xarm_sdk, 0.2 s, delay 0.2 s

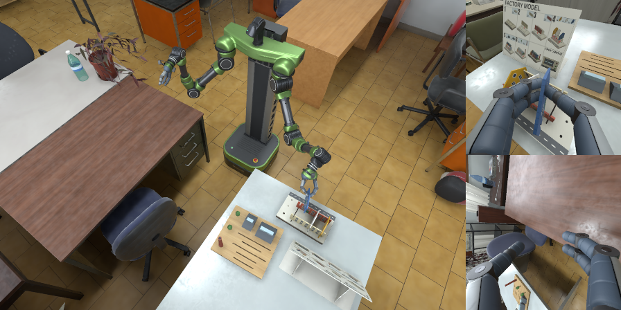R 483 -469 1158, 70 -9 -71, -69 -32 -65, 60, tips 0 -39 145, 12 38 146, -12 38 146. L 595 713 987, 71 45 -54, 49 -87 -9, 0, tips 0 8 144, 12 -8 146, -12 -8 146. Base. Camera 1370 721 2386, -45 -31 -84, -56 83 -1
right.set_servo_cartesian([483.3, -468.9, 1157.6, -137.4, -16.6, -79.7])
right.set_gripper_position(401)
right.move_thumb(0.0, -38.9, 145.0)
right.move_index(11.5, 37.7, 146.4)
right.move_middle(-11.5, 37.7, 146.4)
left.set_servo_cartesian([595.4, 712.9, 987.2, -170.7, -56.5, 21.5])
left.set_gripper_position(0)
left.move_thumb(0.0, 7.7, 144.0)
left.move_index(11.5, -7.6, 145.9)
left.move_middle(-11.5, -8.0, 145.5)
base.move(0.0, 0.0, 0.0)

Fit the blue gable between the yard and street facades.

right.set_servo_cartesian([483.3, -469.1, 1157.5, -137.4, -16.6, -79.7])
right.set_gripper_position(404)
right.move_thumb(0.0, -39.2, 145.0)
right.move_index(11.5, 37.6, 146.5)
right.move_middle(-11.5, 37.6, 146.5)
left.set_servo_cartesian([624.4, 691.8, 967.9, -173.0, -58.0, 4.0])
left.move_thumb(0.0, -15.4, 130.9)
left.move_index(11.5, 18.0, 131.0)
left.move_middle(-11.5, 13.5, 133.6)
base.move(0.0, 0.1, 0.0)
